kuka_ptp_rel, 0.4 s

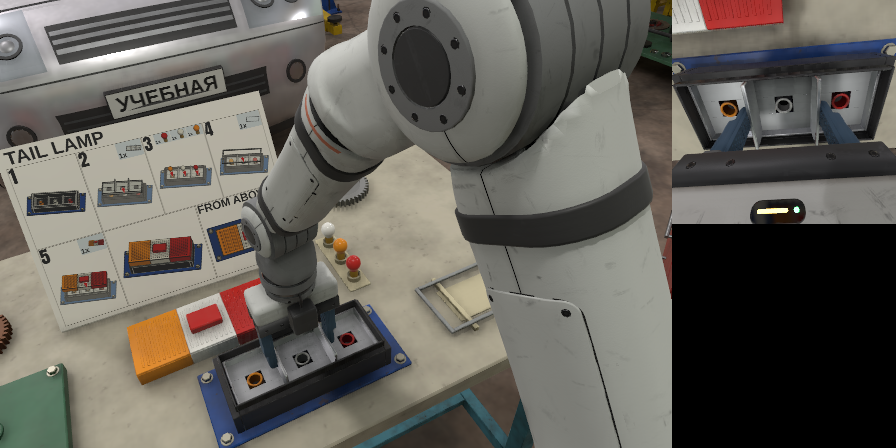R joints -32 23 119 1 38 10, 438 241 60, -1 0 -100, 37 -93 -1, 75. Torso joints 430. Camera -4 190 639, 77 -2 -64, -8 -100 -6

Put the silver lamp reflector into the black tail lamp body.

PTP_REL {A1 -0.05, A2 -0.22, A3 0.38, A4 -0.08, A5 -0.67, A6 0.12}
GRIP(87.4)
